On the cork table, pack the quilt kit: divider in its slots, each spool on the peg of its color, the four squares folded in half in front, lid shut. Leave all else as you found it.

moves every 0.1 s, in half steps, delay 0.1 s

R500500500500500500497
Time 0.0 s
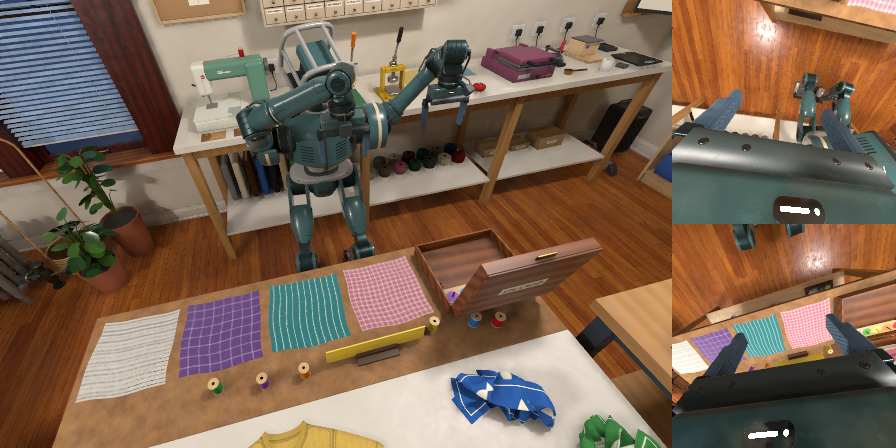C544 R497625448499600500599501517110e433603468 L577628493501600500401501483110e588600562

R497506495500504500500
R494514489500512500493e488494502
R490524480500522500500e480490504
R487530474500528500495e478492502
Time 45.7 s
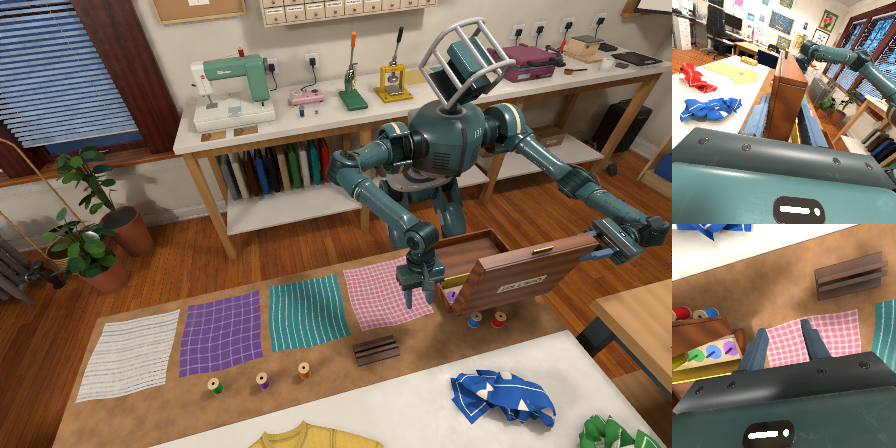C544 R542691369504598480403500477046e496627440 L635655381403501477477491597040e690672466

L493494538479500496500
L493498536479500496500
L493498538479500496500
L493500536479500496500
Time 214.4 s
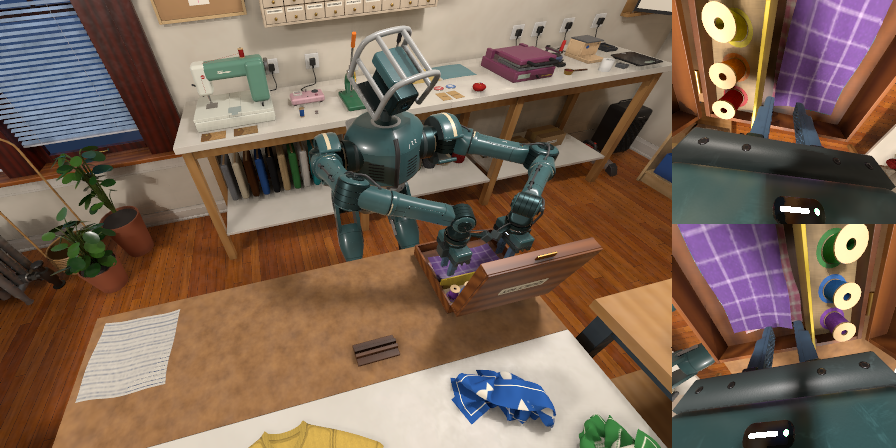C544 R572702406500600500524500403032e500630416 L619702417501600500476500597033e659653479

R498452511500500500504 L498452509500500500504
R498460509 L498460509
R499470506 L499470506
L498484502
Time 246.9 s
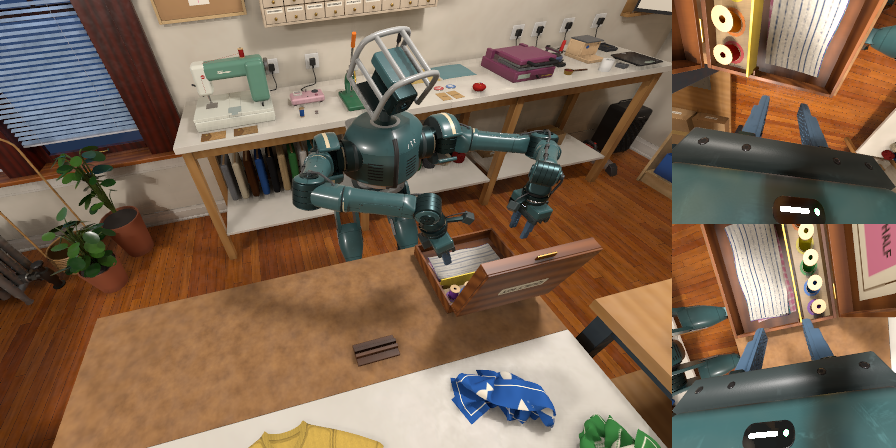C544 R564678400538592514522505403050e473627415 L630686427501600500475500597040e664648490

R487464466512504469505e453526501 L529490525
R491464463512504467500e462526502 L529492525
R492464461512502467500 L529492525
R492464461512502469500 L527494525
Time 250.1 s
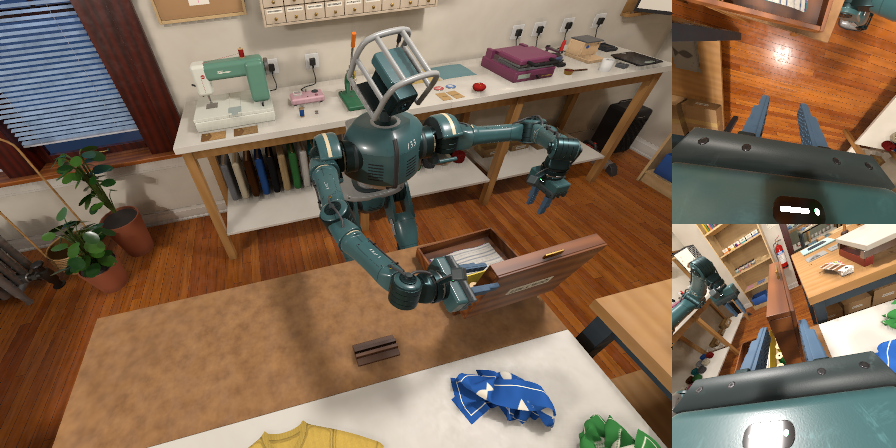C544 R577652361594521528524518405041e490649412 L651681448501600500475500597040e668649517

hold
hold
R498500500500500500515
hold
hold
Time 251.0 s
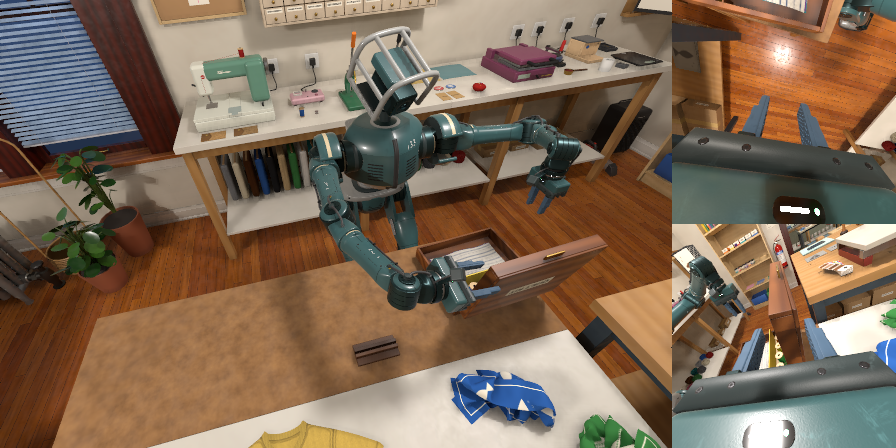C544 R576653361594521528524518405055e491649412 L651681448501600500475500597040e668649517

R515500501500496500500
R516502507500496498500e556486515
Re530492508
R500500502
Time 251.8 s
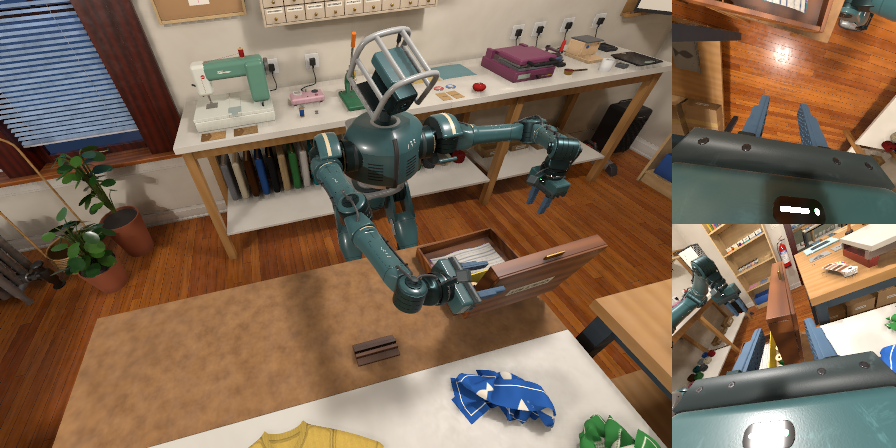C544 R579653361593520530527517405055e502646415 L651681448501600500475500597040e668649517

R505498497500506502500e451510487
R507498496498512502500e416520478
R506500499500512500500
R509498502500508498500
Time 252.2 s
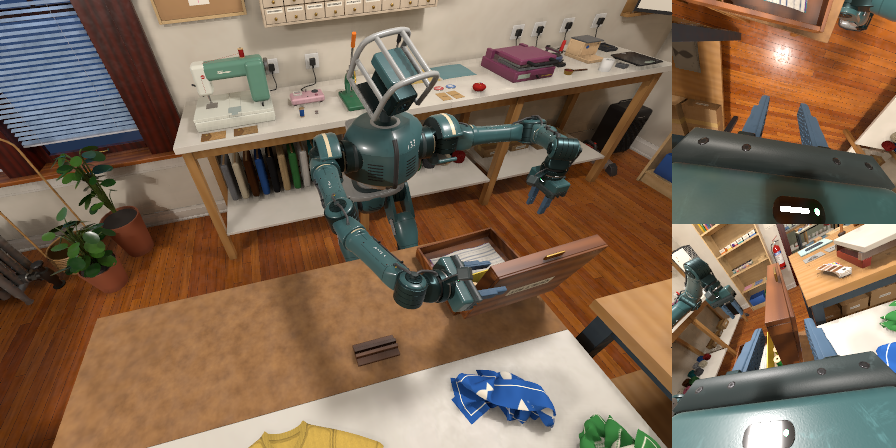C544 R580653361594522525522517404055e494648413 L651681448501600500475500597040e668649517

R509498506498504498493
R503500505
R500500508496498501489
R496498513492498500500
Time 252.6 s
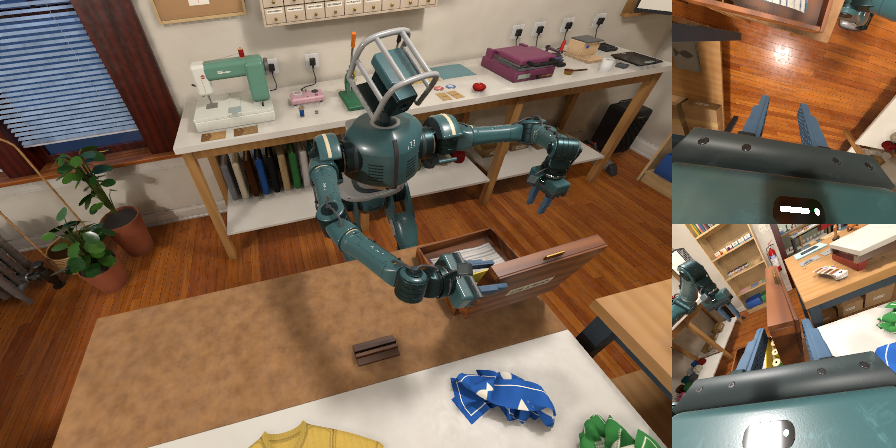C544 R581652362595521522519516403044e488650412 L651681448501600500475500597040e668649517

R494496522489496498500
R492494530485496497500
R489494537481494496500
R485494546476494494500
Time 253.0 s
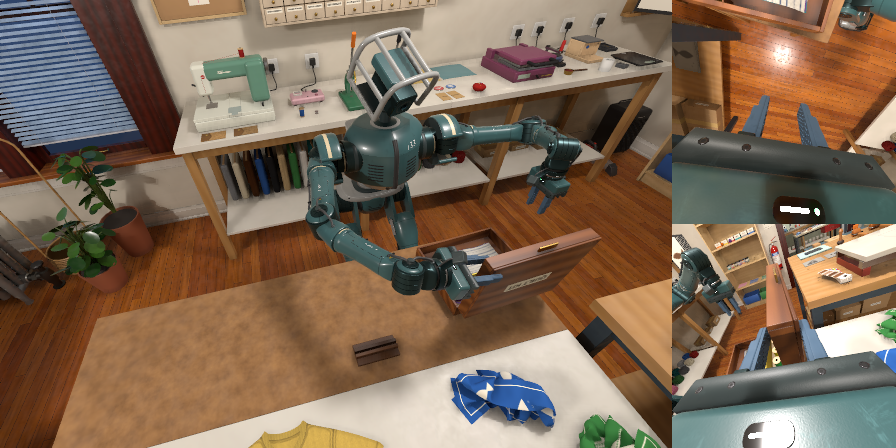C544 R580652367595522523522506403042e481651412 L651681448501600500475500597040e668649517

R483496550474494493500
R482500555472492493500
R482504555472490493500
R484506554472492491500
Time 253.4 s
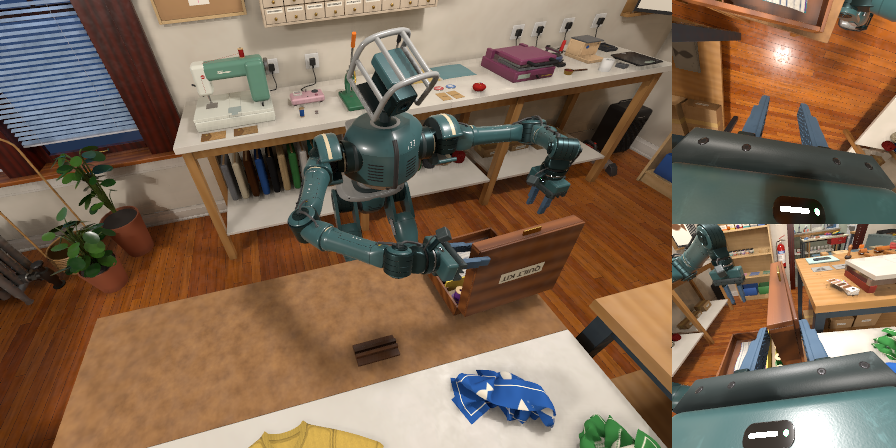C544 R576651379595522523527485405042e468653412 L651681448501600500475500597040e668649517

R485510556472494491500
R482512555472496491500
R482516553472498491500
R483518550472500491500
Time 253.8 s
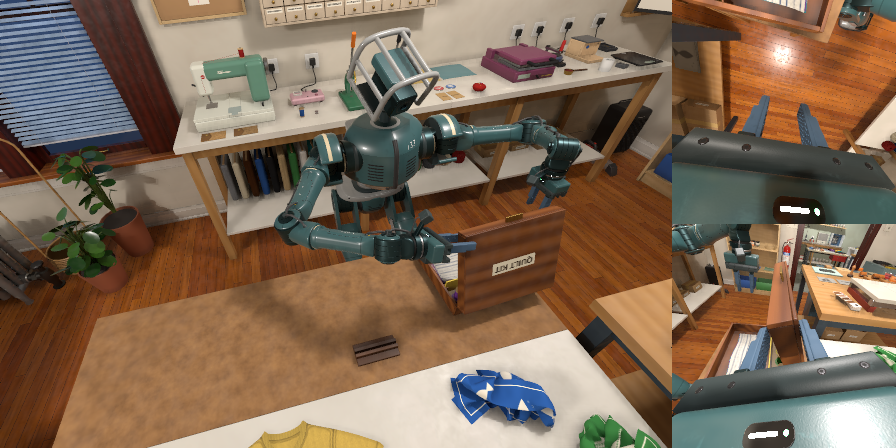C544 R572653391595520522528463411042e457658415 L651681448501600500475500597040e668649517

R485522550472500491500
R485526548472500491500
R487528545474500493500
R487530545474498493500
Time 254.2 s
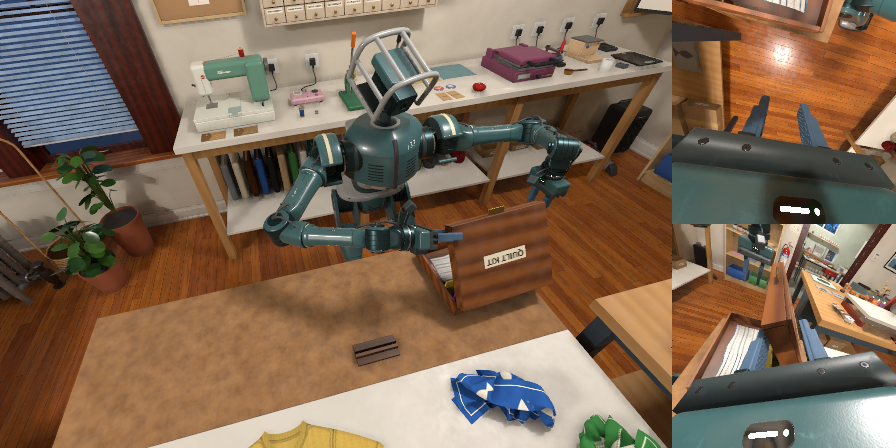C544 R569659402597518518525443422042e448662419 L651681448501600500475500597040e668649517

R486532544472496493500
R488534541473496495500
R489538539473496495500
R489542537473496495500
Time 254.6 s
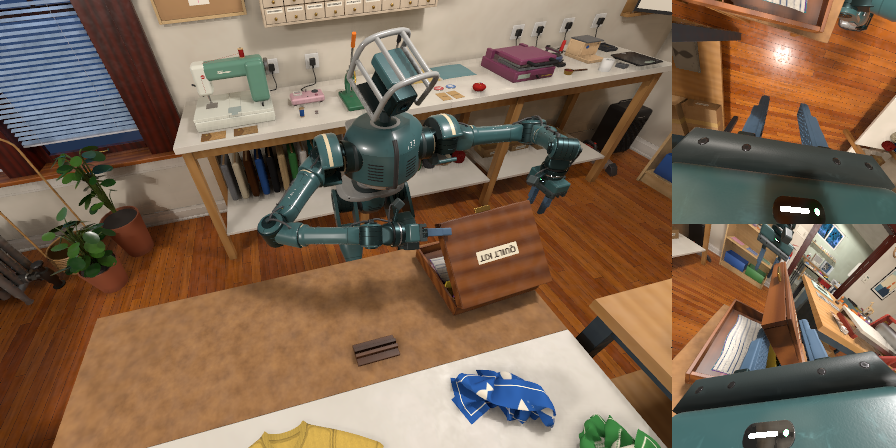C544 R566666411597517516523427436042e442667423 L651681448501600500475500597040e668649517

R489544537471496496500
R490544533471498496500
R492546530473498497500
R491548528473496497500
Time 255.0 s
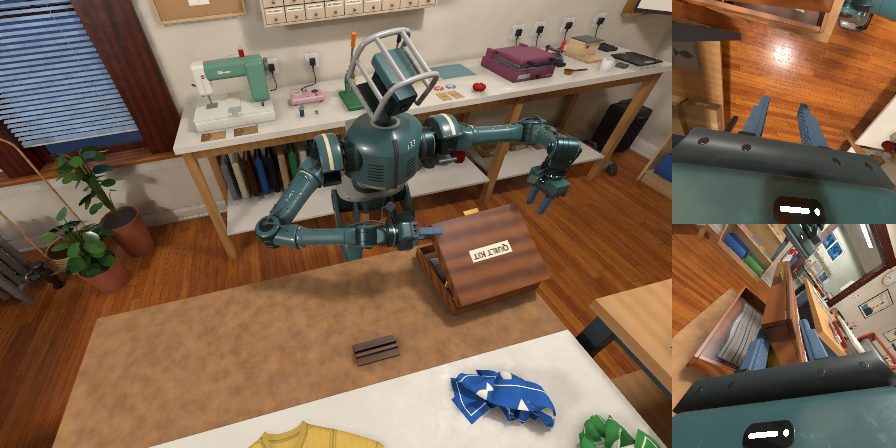C544 R564675419598516515521413454042e437673427 L651681448501600500475500597040e668649517

R493548526473496497500
R494552524471498496500e490522520
R494552522473498495500e490526522
R495548515475498499500e494530522
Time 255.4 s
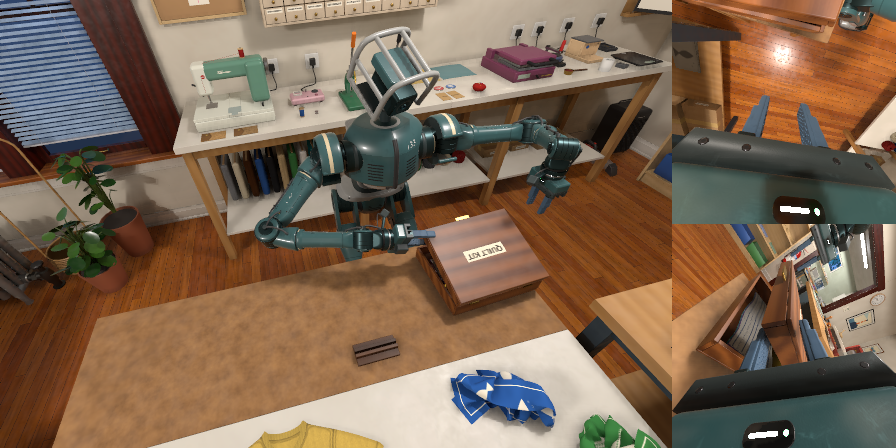C544 R562686424598516513519405475042e435679432 L651681448501600500475500597040e668649517

R496540511479500498500e498528519
R498532509483500497500
R499526506487500498500
R499518504492500500500
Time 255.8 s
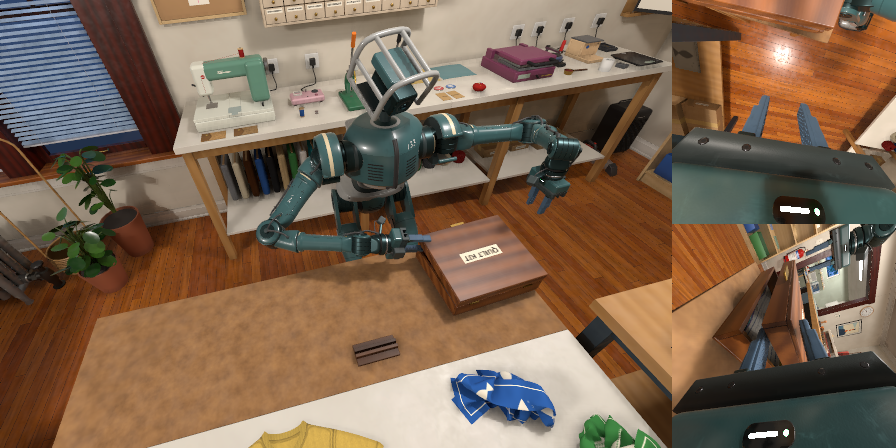C544 R561695427598516511517402489042e434685436 L651681448501600500475500597040e668649517

R498512502494500499500
hold
R500502500
hold
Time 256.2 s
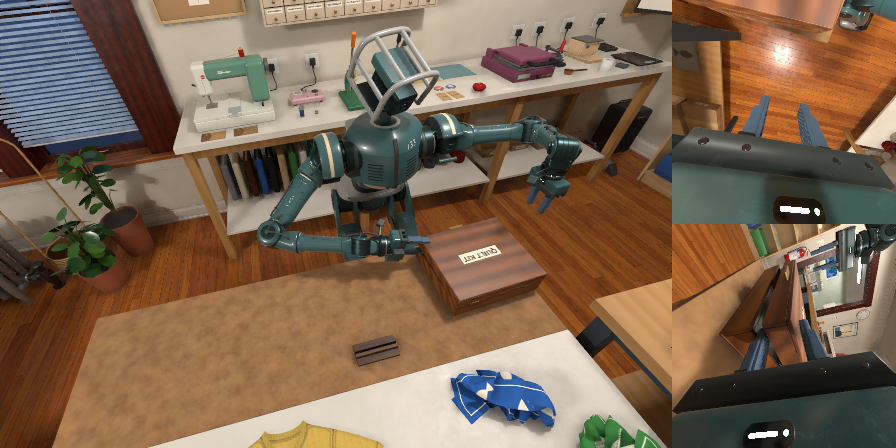C544 R561697427598516510516402493042e433688438 L651681448501600500475500597040e668649517

hold
R498502500
R496504499
R494504499
R489504498
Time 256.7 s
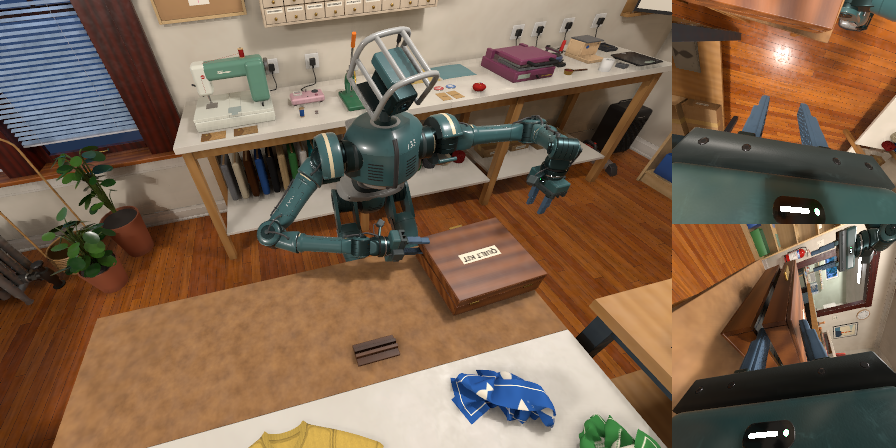C544 R561698427598515510516402493042e433688438 L651681448501600500475500597040e668649517

R483504497
R481504498
R479502498
R477502496
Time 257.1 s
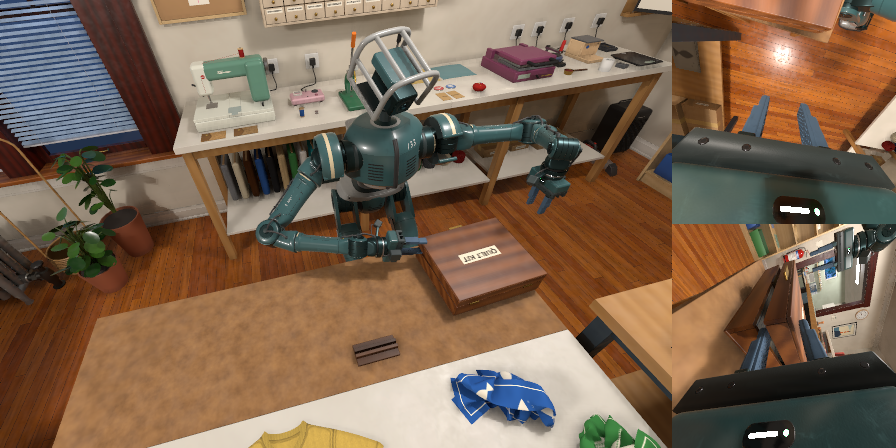C544 R558697427598515510516401493042e432689440 L651681448501600500475500597040e668649517

R471496496
R463488497498498502513
R453478497
R444470495500500500525
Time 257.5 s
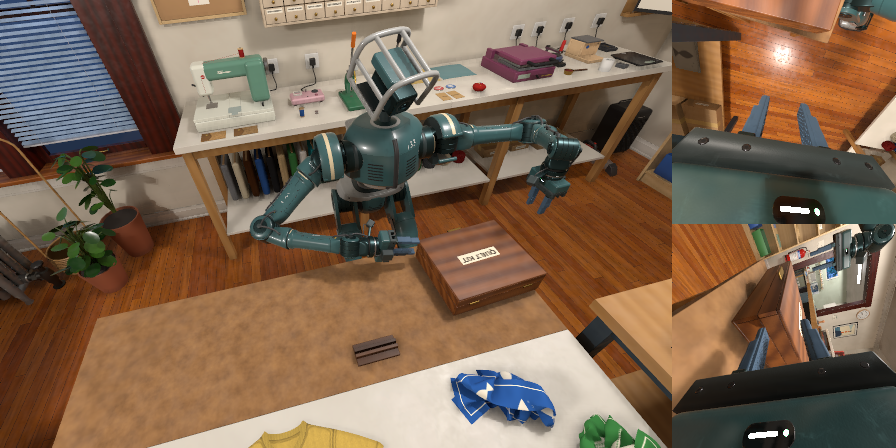C544 R551696426598516511517402494050e427687444 L651681448501600500475500597040e668649517

R442460495
R444458495
R454462495
R469472496
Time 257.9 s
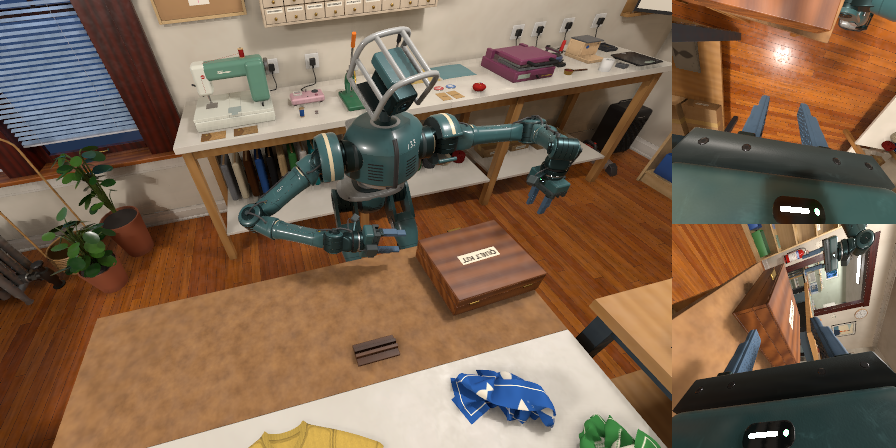C544 R538687425598516510517402493070e417680451 L651681448501600500475500597040e668649517

R484486499
hold
R500500500
hold
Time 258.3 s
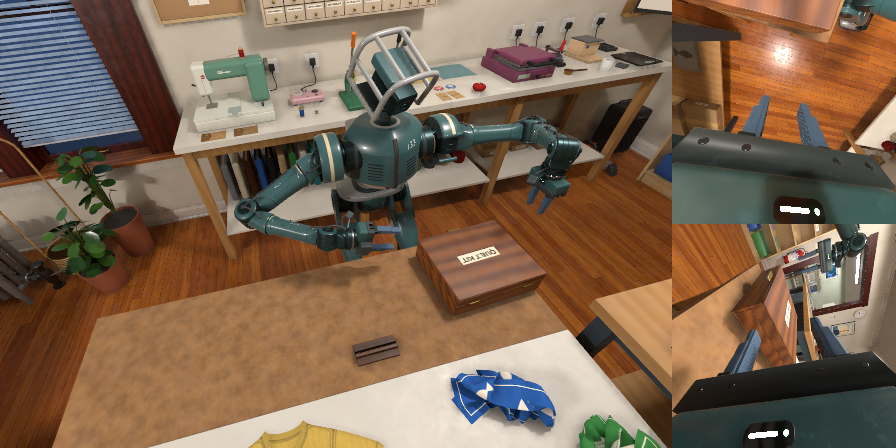C544 R535685425598516511517402493070e414676453 L651681448501600500475500597040e668649517

hold
hold
hold
hold
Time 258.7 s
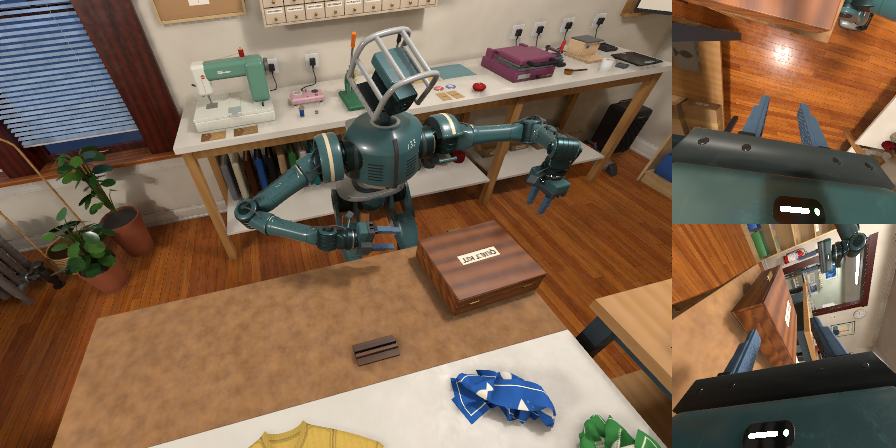C544 R535685425598516511517402493070e415677453 L651681448501600500475500597040e668649517

hold
hold
hold
hold
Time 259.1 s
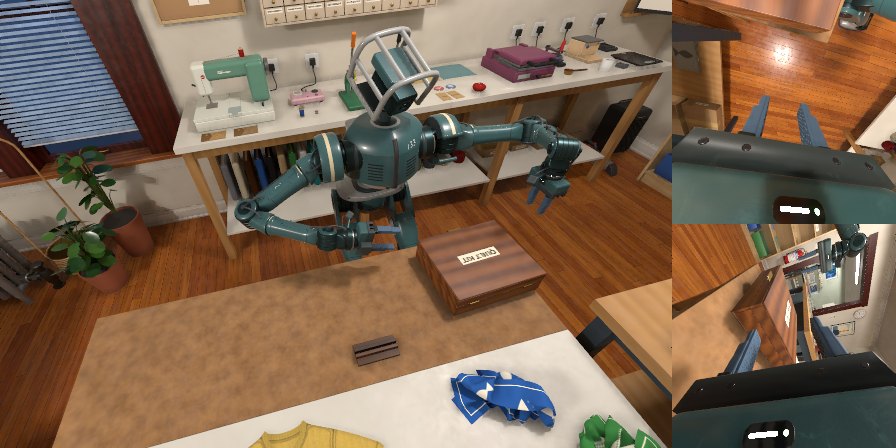C544 R535685425598516511517402493070e415677453 L651681448501600500475500597040e668649517

done
